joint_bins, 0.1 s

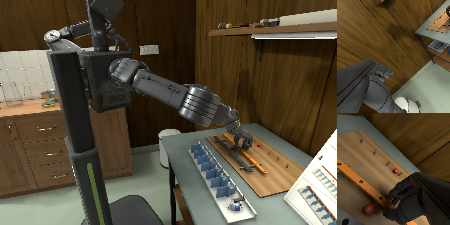R joints 46 78 -75 104 34 -48 74, 480 -432 828, 0 0 -100, 92 -40 0, 11, tips 13 24 104, 20 47 106, 6 49 105, -8 33 56, -18 33 50. L joints 56 129 -25 125 137 -69 -12, 292 359 1231, 0 0 -100, -90 43 0, 81, tips 13 10 103, 18 -89 104, 3 -90 105, -11 -90 102, -24 -88 86. Torso joints 730. Camera -208 -868 1310, 52 77 -36, 82 -58 -4

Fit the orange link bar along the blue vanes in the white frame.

128 128 128 128 128 128 128 0 128 128 128 128 128 128 128 128 128 128 128 127 128 128 128 128 128 128 128 128 128 128 255 128 128 128 128 128 128 128 128 128 128 128 128 128 128 128 128
